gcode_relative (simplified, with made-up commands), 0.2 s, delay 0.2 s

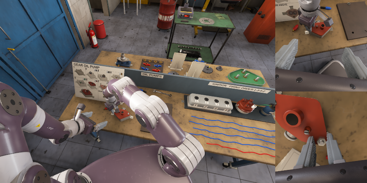R 511 4 62, 0 0 -100, -40 92 0, 25. L 358 95 283, 45 -51 -73, -75 -66 -1, 94. Base. Camera 14 -21 908, 58 -18 -79, -30 -95 0

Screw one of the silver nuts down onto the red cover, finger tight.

T1 G91 G1 X-0.5 Y-0.2 Z0.0 A-0.2 B-0.4 C24.0 S25.5
